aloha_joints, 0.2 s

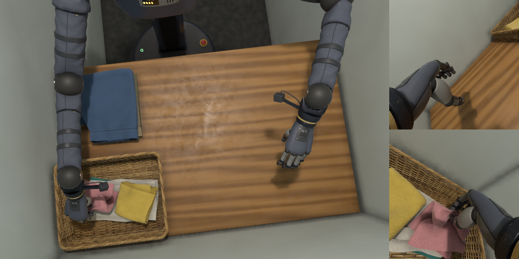R joints 51 21 -18 55 16 -60 17, 756 -355 109, 11 -3 -99, 97 -23 11, 8, tips 11 38 123, 22 59 125, 4 62 125, -13 58 122, -28 57 109. L joints 69 68 -68 95 79 -38 4, 636 338 238, 29 -12 -95, -88 36 -31, 69, tips 15 -5 124, 21 -89 125, 4 -89 125, -13 -89 122, -28 -91 109. Torso joints 722. Base. Camera 617 47 1169, -9 1 -100, 13 99 0
[1.204, 1.189, -1.190, 1.650, 1.382, -0.659, 0.071, 0.72, 0.015, -0.005, 0.124, 0.021, -0.089, 0.125, 0.004, -0.089, 0.125, -0.013, -0.089, 0.122, -0.028, -0.091, 0.109, 0.895, 0.372, -0.316, 0.952, 0.286, -1.048, 0.289, 0.08, 0.011, 0.038, 0.123, 0.022, 0.059, 0.125, 0.004, 0.062, 0.125, -0.013, 0.058, 0.122, -0.028, 0.057, 0.109, 0.722, 0.000, 0.000, 0.000]

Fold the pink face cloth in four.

[1.204, 1.189, -1.190, 1.649, 1.383, -0.659, 0.070, 0.72, 0.015, -0.005, 0.124, 0.021, -0.089, 0.125, 0.004, -0.089, 0.125, -0.013, -0.089, 0.122, -0.028, -0.091, 0.108, 0.915, 0.356, -0.318, 0.876, 0.279, -0.976, 0.278, 0.00, 0.016, 0.051, 0.118, 0.021, 0.051, 0.122, 0.004, 0.057, 0.123, -0.013, 0.055, 0.121, -0.028, 0.057, 0.109, 0.722, 0.000, 0.000, 0.000]
